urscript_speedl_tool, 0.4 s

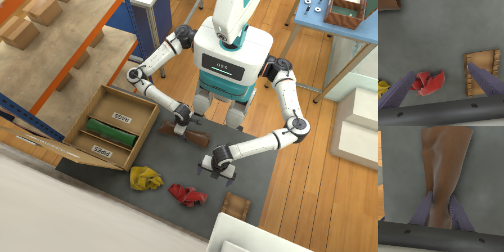R -49 1166 473, 0 100 0, -39 0 -92, 39. L 93 1045 199, -6 99 -12, 92 0 -39, 128. Base. Camera 1983, -2 91 41, 100 2 0

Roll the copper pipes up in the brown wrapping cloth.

speedl(in_tool([-0.001, 0.002, -0.021, 0.00, 0.00, 0.00]), a=5) # right
rq_move(197) # right
speedl(in_tool([0.000, 0.000, 0.000, 0.00, 0.00, 0.00]), a=5) # left
rq_move(0) # left
set_base([0.000, 0.000, 0.000])
